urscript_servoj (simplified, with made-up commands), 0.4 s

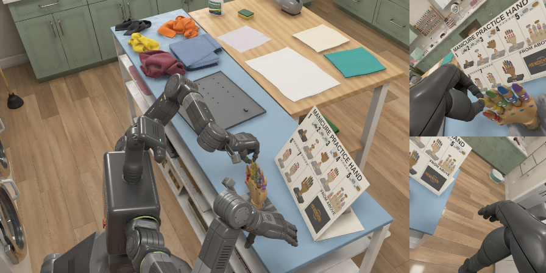R joints 157 69 -87 94 -82 108 -154, 412 -401 322, 0 0 -100, 100 0 0, 96, tips 15 -12 123, 21 106 124, 4 106 125, -13 107 122, -28 104 102. L joints 149 4 -92 89 87 -100 97, 481 -51 263, 20 6 -98, -94 -28 -21, 0, tips 13 -40 123, 16 -55 125, 6 -45 63, -10 -43 56, -22 -41 51. Torso joints 146. Base. Camera 145 -986 1296, 14 72 -68, 97 -24 -5
right: servoj([2.7337, 1.2078, -1.5151, 1.6424, -1.4392, 1.8874, -2.6828])
right: rq_move(0)
right: set_thumb([0.015, -0.012, 0.123])
right: set_index([0.021, 0.106, 0.124])
right: set_middle([0.004, 0.106, 0.125])
right: set_ring([-0.013, 0.107, 0.122])
right: set_little([-0.028, 0.104, 0.102])
left: servoj([2.6030, 0.0669, -1.6044, 1.5600, 1.5261, -1.7519, 1.6898])
left: rq_move(255)
left: set_thumb([0.013, -0.040, 0.123])
left: set_index([0.016, -0.055, 0.125])
left: set_middle([0.006, -0.045, 0.063])
left: set_ring([-0.010, -0.043, 0.056])
left: set_little([-0.022, -0.041, 0.051])
set_torso([0.146])
set_base([0.000, 0.000, 0.0000])

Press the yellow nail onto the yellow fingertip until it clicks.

right: servoj([2.7338, 1.2090, -1.5151, 1.6443, -1.4390, 1.8874, -2.6821])
left: servoj([2.6345, 0.0684, -1.5747, 1.4908, 1.5418, -1.7828, 1.6158])
left: rq_move(233)
left: set_thumb([0.014, -0.029, 0.124])
left: set_index([0.015, -0.064, 0.125])
left: set_middle([0.006, -0.044, 0.069])
left: set_ring([-0.010, -0.043, 0.060])
left: set_little([-0.021, -0.040, 0.055])
set_base([0.000, 0.000, -0.0005])
